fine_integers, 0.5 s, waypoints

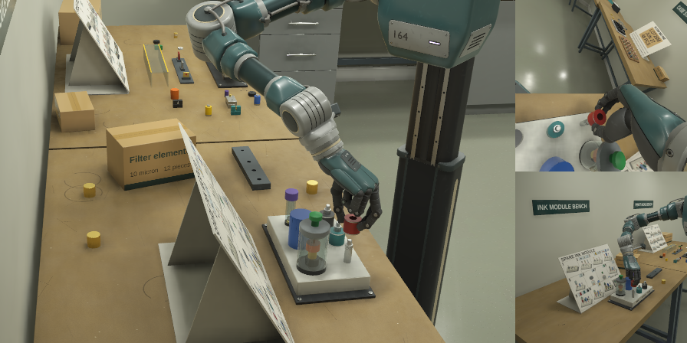R 403 76 129, 1 0 -100, -22 98 0, 24, tips 14 26 124, 24 66 126, 6 65 125, -10 42 56, -22 42 51. Base. Camera 1503 671 803, -72 -54 -43, -61 79 5
40280,7585,12884,-3503,31166,-67,2400,1423,2642,12423,2391,6560,12563,579,6524,12528,-1043,4223,5609,-2197,4153,5107,0,0,0

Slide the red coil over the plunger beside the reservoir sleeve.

40219,7709,11973,-3498,31131,-33,950,1572,4027,12093,2281,5724,12354,572,5924,12325,-1064,4248,5597,-2132,4080,5129,2,-6,-3
